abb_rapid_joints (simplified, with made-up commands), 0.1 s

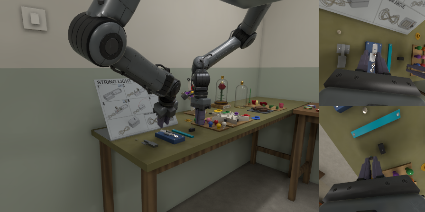R joints 48 38 -100 97 -56 -36 -119, 308 -176 56, 0 0 -100, 98 -18 0, 11. L joints 15 32 -78 101 8 -51 -104, 348 27 81, 48 -27 -83, -7 -96 28, 23. Torso joints 609. Base. Camera -300 580 321, 76 -62 -19, -63 -77 0
T_ROB_R: MoveAbsJ [48.0,37.6,-99.6,96.9,-55.6,-36.3,-118.8], v10, fine, tool0;
T_ROB_R: g_MoveTo 10.6;
T_ROB_L: MoveAbsJ [14.8,32.0,-77.6,100.9,8.3,-50.8,-104.2], v10, fine, tool0;
T_ROB_L: g_MoveTo 22.8;
Set_torso [609.4];
Set_base [0.0,0.0,0.0];

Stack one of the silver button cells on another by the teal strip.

T_ROB_R: MoveAbsJ [49.0,29.8,-99.4,92.3,-58.7,-36.1,-119.0], v400, fine, tool0;
T_ROB_R: g_MoveTo 8.5;
T_ROB_L: MoveAbsJ [12.7,36.1,-68.4,102.5,-11.4,-42.4,-92.7], v400, fine, tool0;
T_ROB_L: g_MoveTo 23.4;
Set_base [0.0,0.1,0.0];
